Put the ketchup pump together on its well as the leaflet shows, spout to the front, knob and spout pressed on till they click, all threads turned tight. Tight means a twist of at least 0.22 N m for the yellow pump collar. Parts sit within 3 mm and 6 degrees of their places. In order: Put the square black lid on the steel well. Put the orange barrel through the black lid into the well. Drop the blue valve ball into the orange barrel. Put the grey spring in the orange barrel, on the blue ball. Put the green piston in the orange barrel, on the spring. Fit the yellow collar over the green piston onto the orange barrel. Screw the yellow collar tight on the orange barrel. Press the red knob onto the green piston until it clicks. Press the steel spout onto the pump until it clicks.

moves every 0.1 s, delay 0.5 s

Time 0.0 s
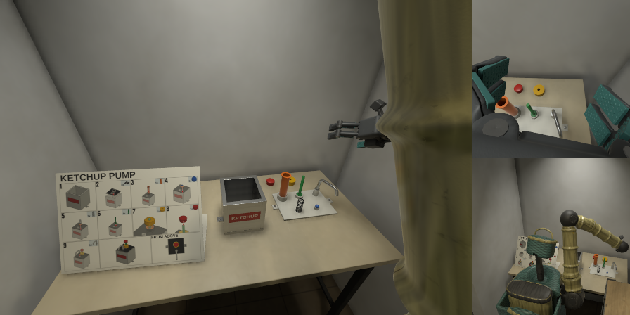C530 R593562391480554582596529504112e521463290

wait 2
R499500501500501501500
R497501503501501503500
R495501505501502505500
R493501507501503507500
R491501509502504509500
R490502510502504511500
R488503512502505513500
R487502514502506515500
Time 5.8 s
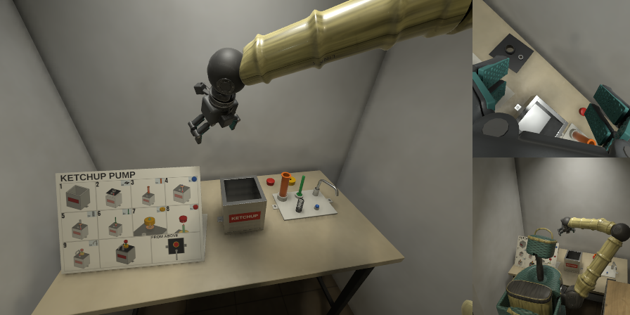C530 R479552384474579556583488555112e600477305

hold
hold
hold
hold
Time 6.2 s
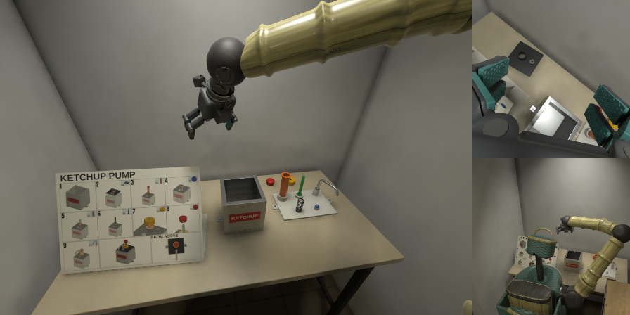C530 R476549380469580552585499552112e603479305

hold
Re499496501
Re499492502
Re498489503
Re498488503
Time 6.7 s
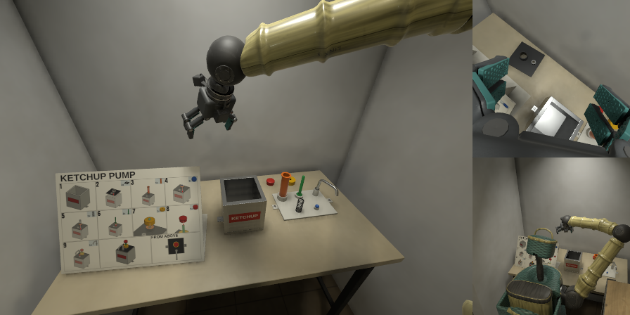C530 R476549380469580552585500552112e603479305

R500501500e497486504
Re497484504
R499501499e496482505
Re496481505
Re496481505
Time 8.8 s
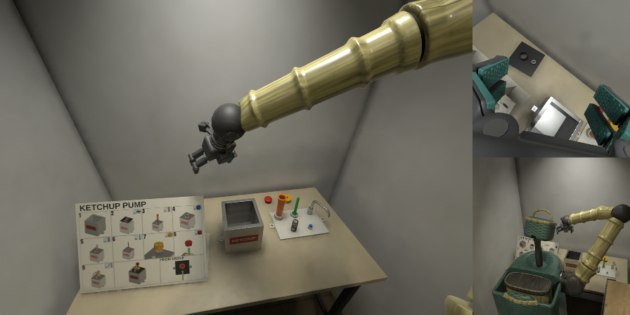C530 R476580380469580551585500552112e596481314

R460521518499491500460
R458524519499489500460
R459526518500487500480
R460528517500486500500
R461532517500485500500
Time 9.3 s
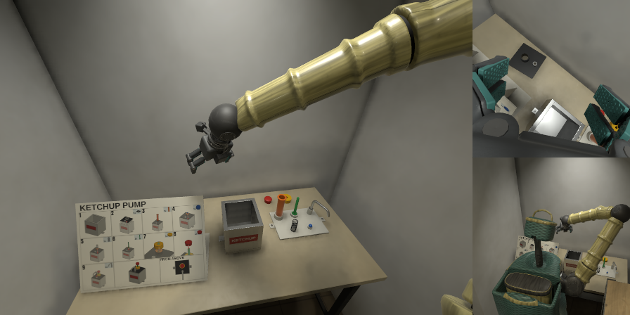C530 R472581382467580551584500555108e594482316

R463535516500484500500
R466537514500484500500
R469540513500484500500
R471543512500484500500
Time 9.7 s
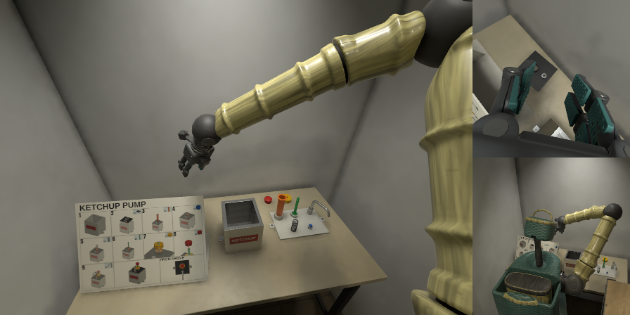C530 R454592390460581543573500568056e581489330

R474545511499485500500
R479547509500485500500
R483549507500486500500
R487548505500488500500
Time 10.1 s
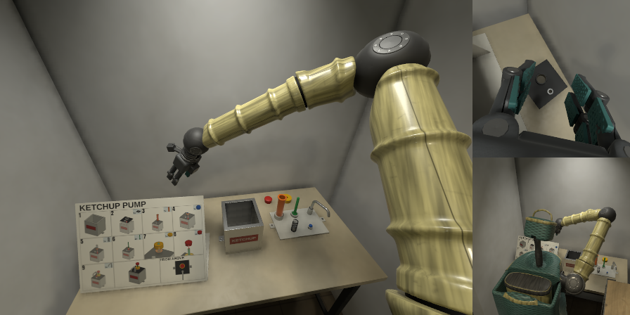C530 R439608397452581532555500583056e570504346

R491546503500489500500
R495537501500492500500
R499527501500495500500
R499515500
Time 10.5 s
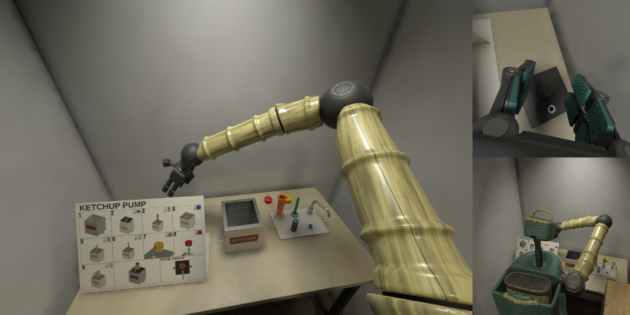C530 R428628401447582520535500594056e564526359

R500508500500499500500
R500504500
R500502500
hold
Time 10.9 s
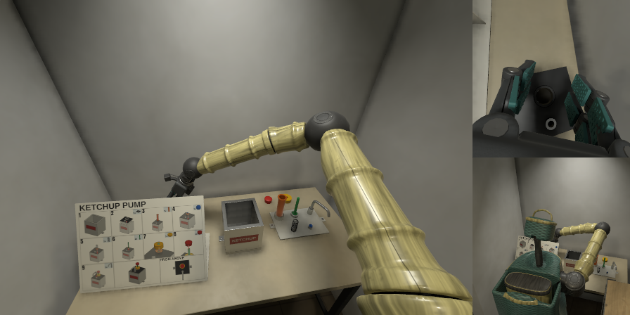C531 R425646403445583511521500598056e562546367

hold
R500514499501499500500e495505502
R499526499e493511503
R499525500e494512503
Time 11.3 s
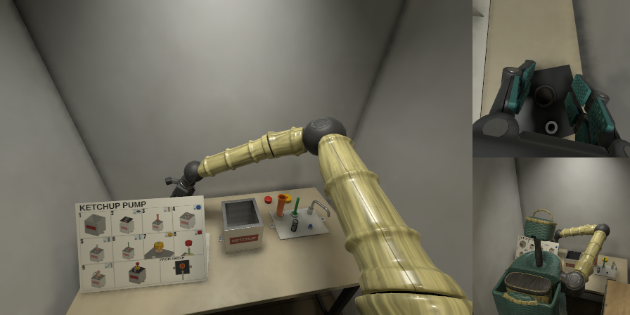C530 R425650403445583510519501598056e562551368

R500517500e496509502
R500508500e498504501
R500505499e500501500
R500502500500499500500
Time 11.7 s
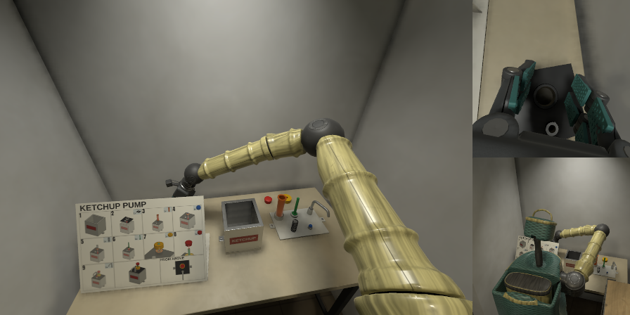C530 R424654403445583511518500598056e561552369

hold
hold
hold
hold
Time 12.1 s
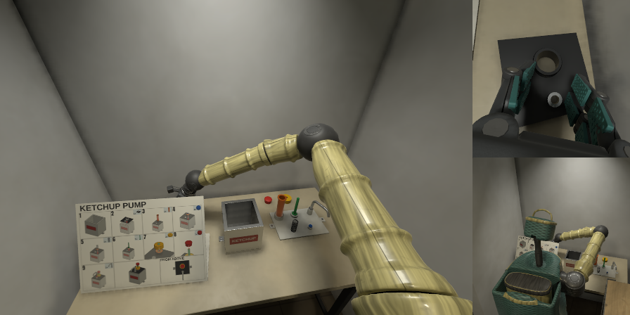C530 R424661403444582511518500598056e559556369

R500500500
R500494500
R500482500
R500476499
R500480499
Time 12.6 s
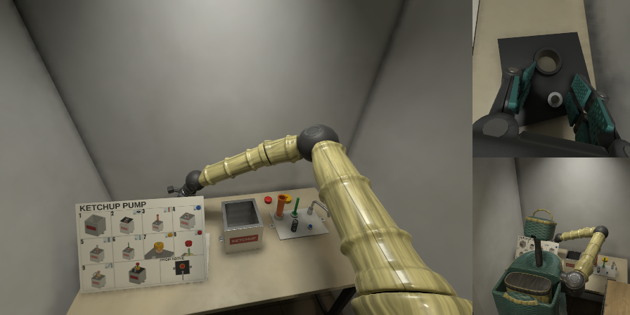C530 R424661403444582510517500598056e559557369

R500488500
R499493500
R499496499
R500497499
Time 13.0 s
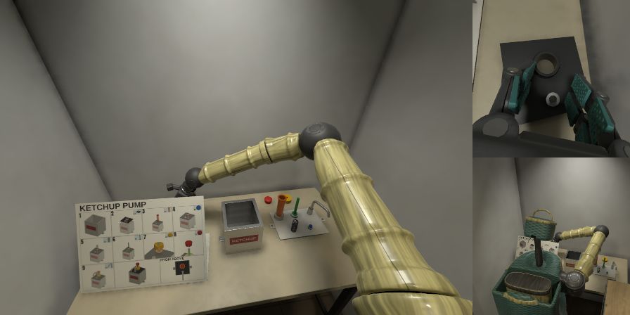C530 R424656403444582510517500598056e560555369

R500498500
hold
hold
hold
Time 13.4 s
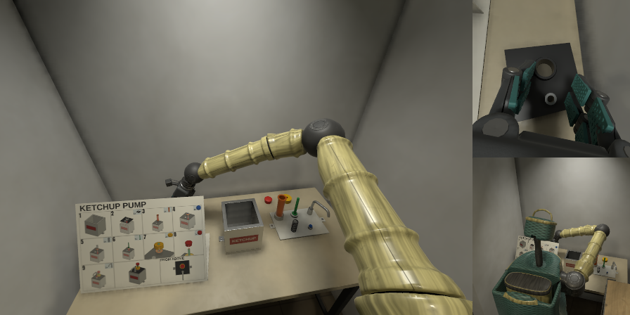C530 R424651403444582510517500598056e561552368

R485501498500499498500
R472501497499498496500
R470501497499497495500
R478500498500498495500
R487499499500499497500e481497499
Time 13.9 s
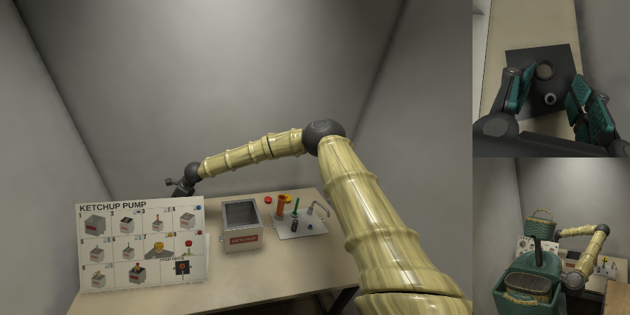C530 R424650403444582510517500598056e562552368

R492499500
R496500499
R498500499
hold
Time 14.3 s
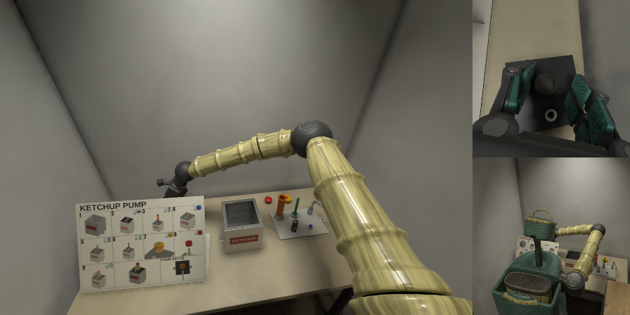C530 R416651402448585508515500599056e553554369

hold
hold
R500513500
R500524500500499499500
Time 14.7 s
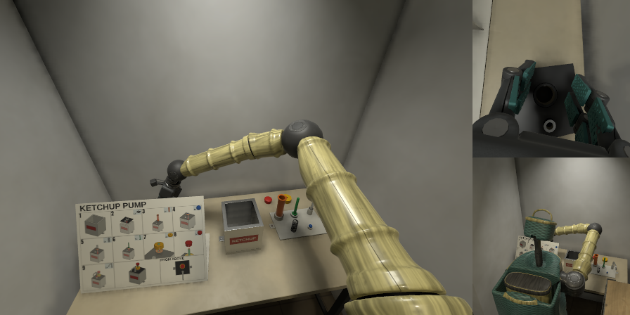C530 R411651402451587507514500599056e547553369

R500524500
R500516500
R500508500
R500505500
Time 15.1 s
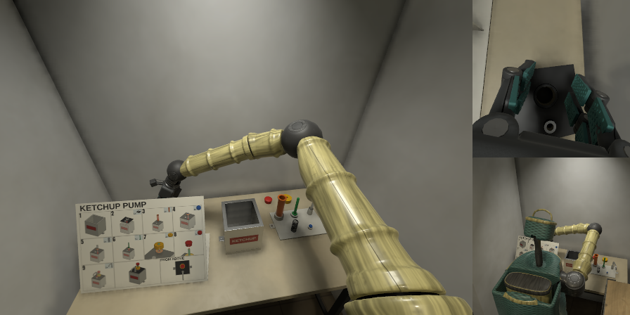C530 R411651402450586507514500599056e546553369

hold
hold
hold
hold
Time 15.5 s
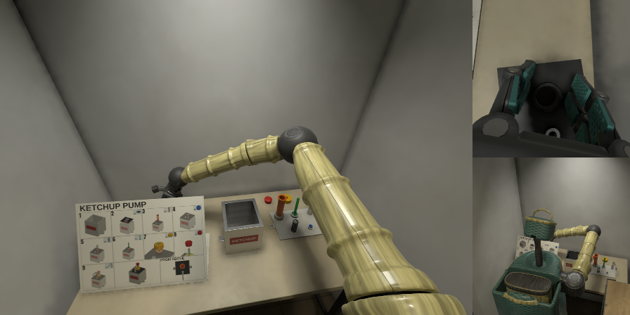C530 R411660402451587506513500599056e544559370

hold
R500500500500500500460
R500500499500500500460
R500500499500500500460
R500500500500500500460
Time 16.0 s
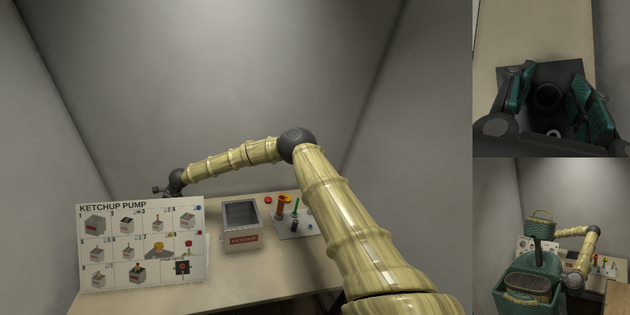C530 R411661402451587507513500599056e544559370

hold
hold
R500490500500501500500
R500472500500503500500
R501455500500506500500
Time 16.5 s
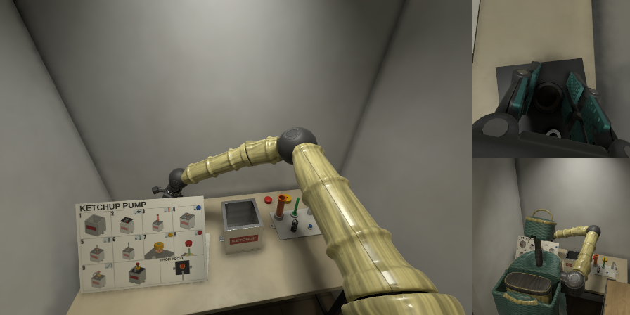C530 R411661402451587507513500599040e544559370

R503446500500510500500e504454489
R506444501500512500500e504449486
R509444501500513499500e506450484
R512445502500514499500e508451482
R516446502500515500500e510452480
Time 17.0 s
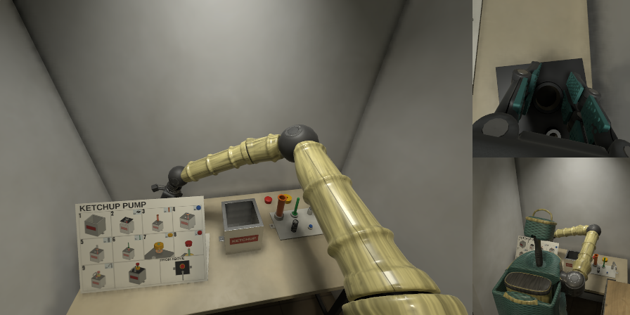C531 R411656402451587508515500599040e545556369

R520448501500516500500e512453478
R524449501500516500500e514454475
R528452500500517500500
R532455499500518499500
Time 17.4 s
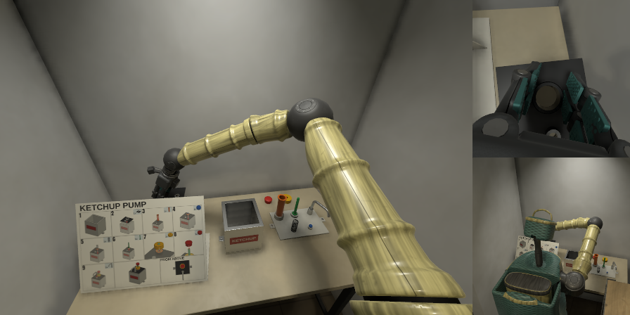C530 R414632402453587516532500595040e548535364

R537458498499518499500
R541462496499518499500
R545468493500518499500
R547472489500519499500
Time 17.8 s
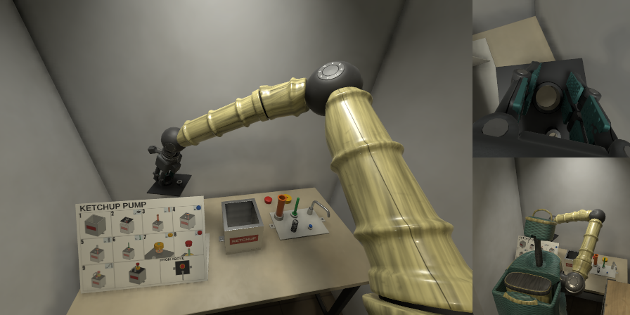C530 R422610403458587527554500584040e553514354

R549478486500519499500e521467464
R551484484500519499500e521469463
R551490481499519499500e520474464
R551496478499519499500
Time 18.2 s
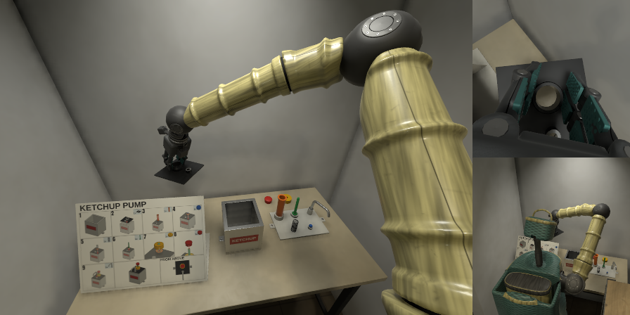C530 R438591402467587537574500567040e562496341

R549503475499518499500
R547511473500518499500
R544519472500517499500
R539527471499516499500
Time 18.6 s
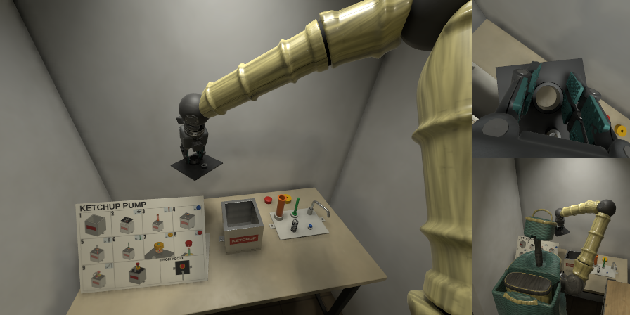C530 R460581396478587545590500543040e572482325

R533535473499516499500
R527542476499516499500
R520546480499514499500
R514549485499512499500
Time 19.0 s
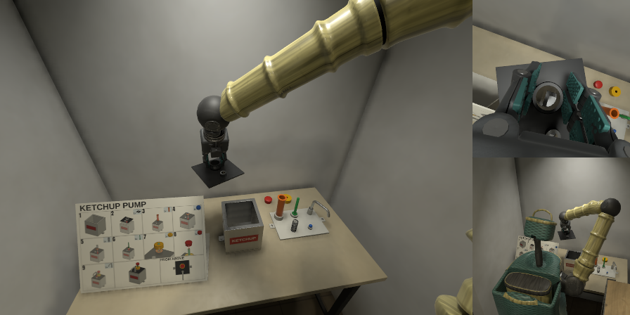C530 R481582385491587549599501517040e579472310

R508545491499510499500
R504536495500508500500
R502524497500505500500
R501514498500503500500
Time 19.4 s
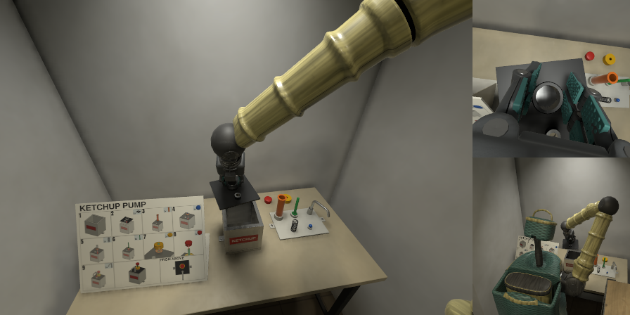C530 R496596374503587550600501492040e575468303

R500507498
R499503499
hold
hold
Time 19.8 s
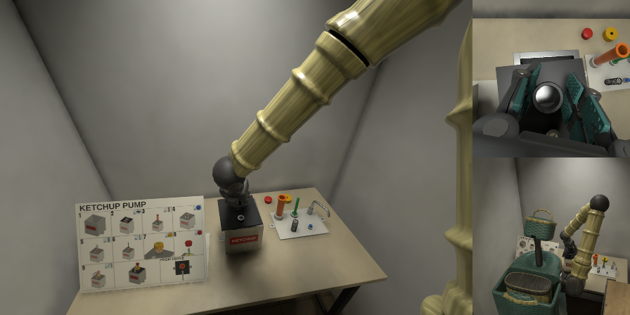C531 R500616369511587548597500477040e561470311

hold
R503501511
R506502521
R506503522
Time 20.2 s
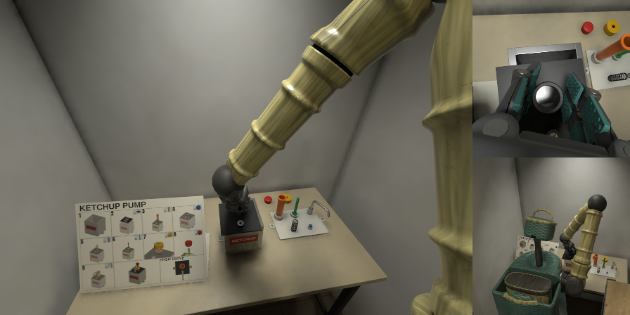C530 R500620369513587548597500474040e557472314

R505503518
R503503510500500500500
R501505504
R500507501
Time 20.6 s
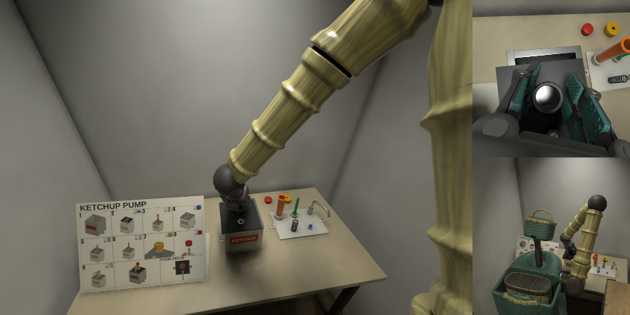C530 R501620372513587548597500474040e558472315

R500508500
R500507500
R500505499
R500503499
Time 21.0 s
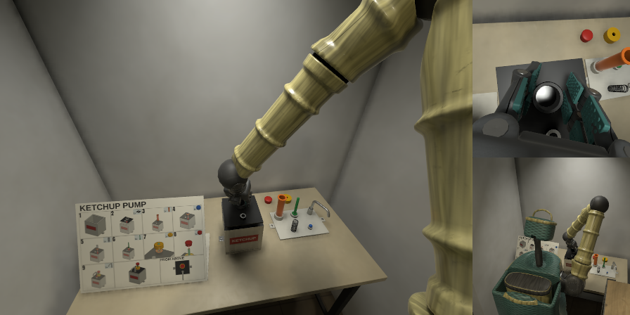C530 R503622378513587547597500474040e560475319

hold
hold
R500499500500500500500
hold
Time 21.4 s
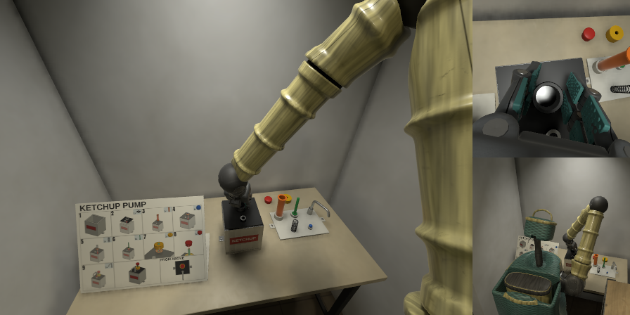C530 R503626379513587547597500474040e559477321

hold
hold
R500500500500500500521
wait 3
R499496498
R498485496
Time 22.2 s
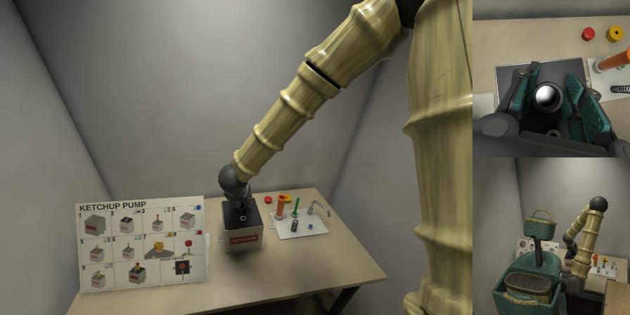C530 R503626379513587547597500474040e558477321

R502477496500501500500
R511479500500503500500
R523487507499505500500
R536495515499509500500
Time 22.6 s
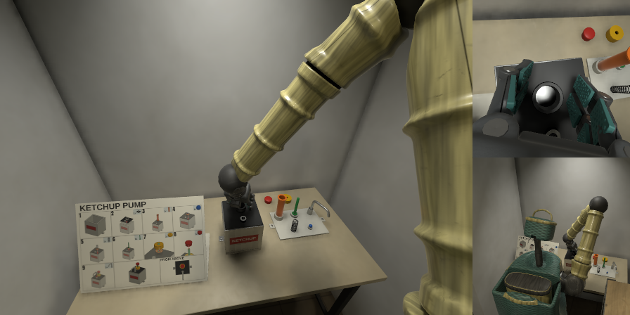C530 R503626379513587547597500474061e559477322

R544501519499511501500
R546504521499512501500
R546507522499513500500
R545509522499514499500
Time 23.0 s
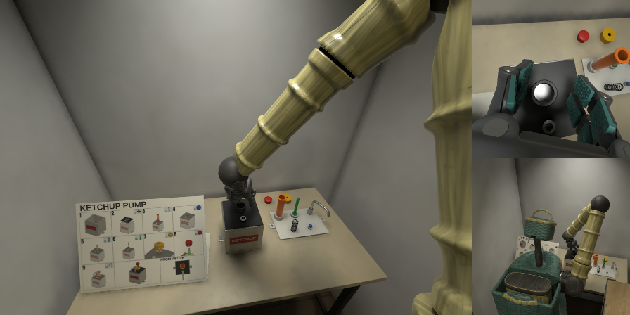C530 R505618378514587547596500472061e563473316

R543510521499513500500
R541510519500511500500
R536509517500509500500
R526507513500506500500
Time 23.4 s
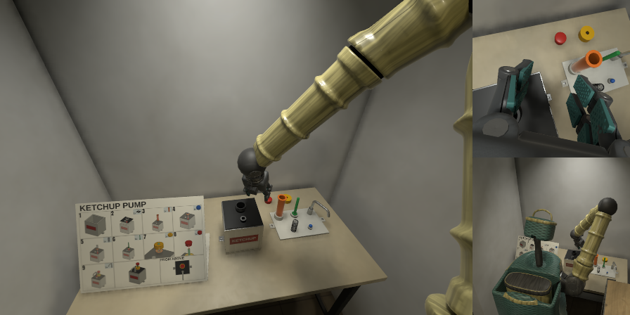C530 R523618385519588543591500458061e575475315

R517505509500504499500
R510503505
R505501503501501500500
R503500501501501500500
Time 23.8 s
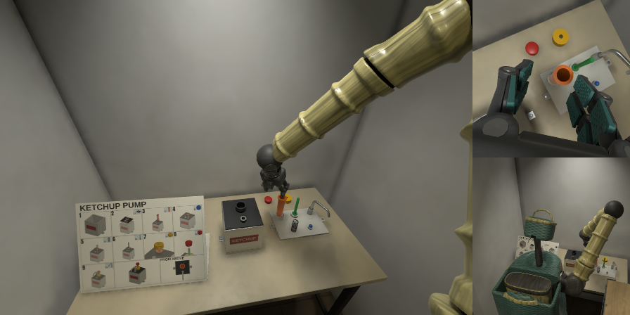C530 R542622394527589537581500442061e584480318

hold
hold
hold
hold
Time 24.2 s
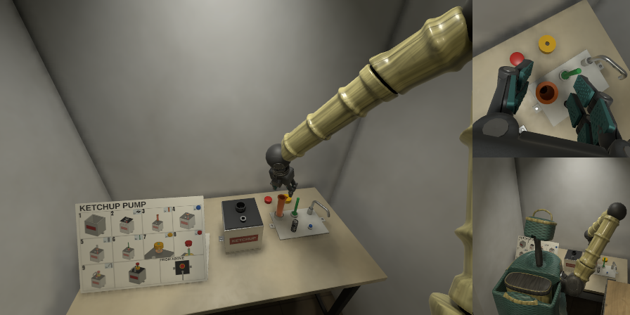C530 R551625398529589535577499437061e588483320

R499511500
R499520500
R499520500
R499513500e493504508
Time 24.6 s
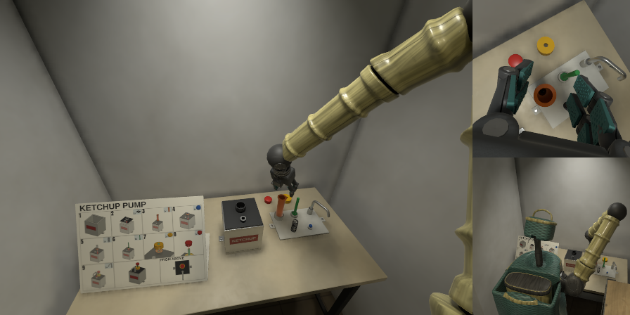C530 R552625399530589535577500436061e588483320

R499506499
R499503499
hold
hold
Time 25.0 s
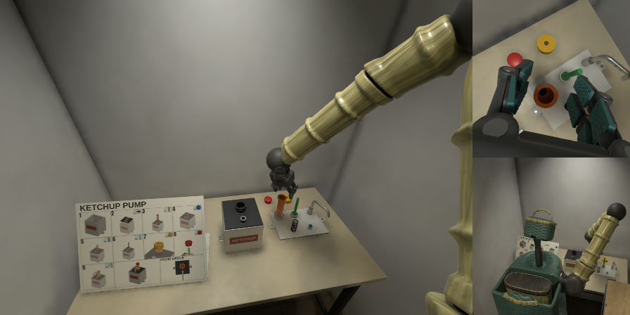C530 R552630399530589535577500436061e586485323

hold
hold
R500500500
R500500500500500500460
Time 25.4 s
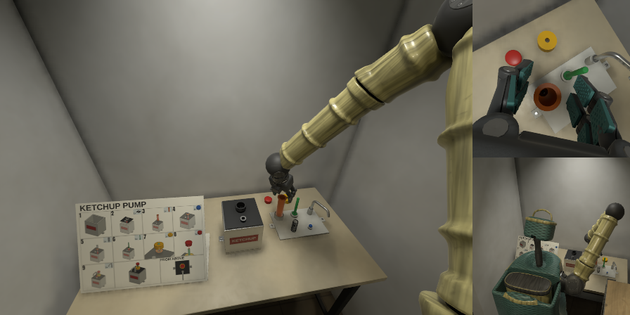C530 R552634399530589535577500436061e584486326

R500500500500500500460
R499500500500500500460
R499500500500500500460
R500497500
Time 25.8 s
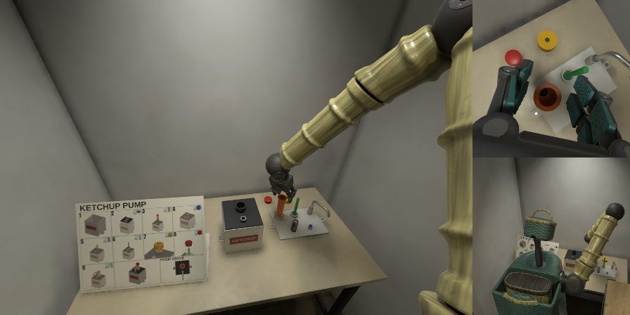C530 R552634399530589535577500436061e584486326

R500483500
R499467499500499500500
R495454497500493500500
R490449496500487500500
